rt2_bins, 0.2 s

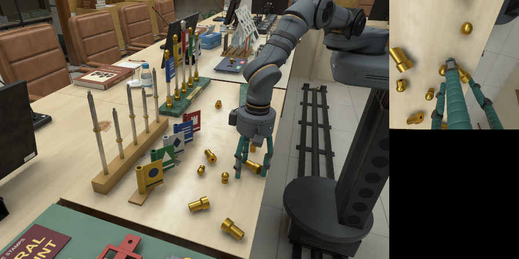R 370 548 14, 0 0 -100, -55 -83 0, 74. Base. Camera 305 1204 535, 29 -81 -52, -94 -35 0

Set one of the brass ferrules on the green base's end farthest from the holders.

0 128 128 128 128 128 128 142 128 128 128
